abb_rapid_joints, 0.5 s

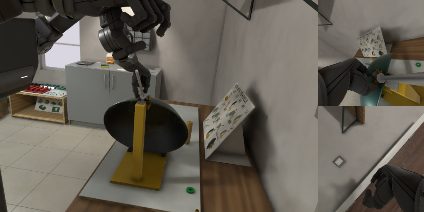R joints 84 63 -56 113 42 -65 50, 602 -281 509, 64 0 -77, 77 0 64, 11, tips 14 23 91, 14 56 92, 5 36 62, -8 34 55, -17 33 50. L joints 134 10 -133 105 99 -77 132, 505 99 314, 0 0 -100, -59 -81 0, 6, tips 13 -26 105, 13 -52 106, 6 -38 59, -8 -33 55, -18 -33 49. Torso joints 785. Base. Camera 661 -631 538, -12 94 -33, 99 15 8
T_ROB_R: MoveAbsJ [84.2,63.3,-55.7,113.3,41.9,-64.7,50.2], vmax, fine, tool0;
T_ROB_R: g_MoveTo 10.7;
T_ROB_R: Set_thumb [14.3,22.9,90.9];
T_ROB_R: Set_index [14.4,56.1,92.0];
T_ROB_R: Set_middle [5.0,36.2,62.2];
T_ROB_R: Set_ring [-7.9,33.6,55.3];
T_ROB_R: Set_little [-17.4,33.2,50.4];
T_ROB_L: MoveAbsJ [133.7,10.4,-133.3,105.4,98.7,-76.9,131.9], vmax, fine, tool0;
T_ROB_L: g_MoveTo 6.0;
T_ROB_L: Set_thumb [12.8,-26.4,104.8];
T_ROB_L: Set_index [13.1,-52.4,105.6];
T_ROB_L: Set_middle [5.5,-37.6,59.2];
T_ROB_L: Set_ring [-7.9,-33.4,54.9];
T_ROB_L: Set_little [-17.7,-33.1,49.2];
Set_torso [785.0];
Set_base [0.0,0.0,0.0];

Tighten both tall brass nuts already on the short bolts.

T_ROB_R: g_MoveTo 10.8;
T_ROB_R: Set_thumb [14.2,23.1,90.8];
T_ROB_R: Set_index [15.0,55.3,92.0];
T_ROB_R: Set_middle [5.0,36.3,62.3];
T_ROB_R: Set_ring [-8.0,33.6,54.9];
T_ROB_R: Set_little [-17.7,33.2,49.8];
T_ROB_L: MoveAbsJ [133.7,10.6,-133.3,105.6,98.1,-76.5,131.3], vmax, fine, tool0;
T_ROB_L: g_MoveTo 0.0;
T_ROB_L: Set_thumb [12.8,-32.4,104.8];
T_ROB_L: Set_index [14.1,-46.4,105.7];
T_ROB_L: Set_middle [5.5,-36.7,62.0];
T_ROB_L: Set_ring [-8.0,-33.4,55.3];
T_ROB_L: Set_little [-17.5,-33.1,49.5];
Set_base [0.1,-0.1,0.0];
